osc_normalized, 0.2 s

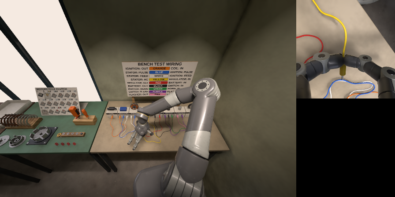R 447 87 76, -5 6 -100, -54 84 8, 0, tips 0 -15 158, 30 115 165, 0 6 160, -30 116 164. Base. Camera 21 138 906, 71 -17 -68, -23 -97 0

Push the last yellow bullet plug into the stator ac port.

[0.275, 0.027, 0.014, 0.029, 0.031, -0.312, 1.00, 0.000, 0.008, -0.006, 0.000, -0.007, 0.005, 0.000, -0.006, -0.006, 0.000, -0.006, 0.001, 0.000, 0.000, 0.000]
